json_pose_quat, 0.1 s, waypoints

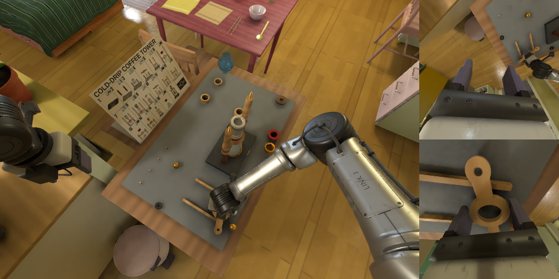R 322 -91 35, 0 -1 -100, -46 -89 1, 73. L 435 239 416, 0 0 -100, 3 -100 0, 61. Base. Head -15 63. Camera 221 -16 838, 43 -11 -89, -25 -97 0
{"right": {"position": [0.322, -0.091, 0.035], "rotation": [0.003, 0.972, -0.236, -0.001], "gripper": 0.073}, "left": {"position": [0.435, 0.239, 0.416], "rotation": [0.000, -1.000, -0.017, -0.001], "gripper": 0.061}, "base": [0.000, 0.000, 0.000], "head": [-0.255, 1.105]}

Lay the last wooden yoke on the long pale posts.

{"right": {"position": [0.323, -0.091, 0.045], "rotation": [0.003, 0.971, -0.239, -0.001], "gripper": 0.060}, "left": {"rotation": [-0.001, -1.000, -0.020, 0.000]}, "head": [-0.252, 1.105]}
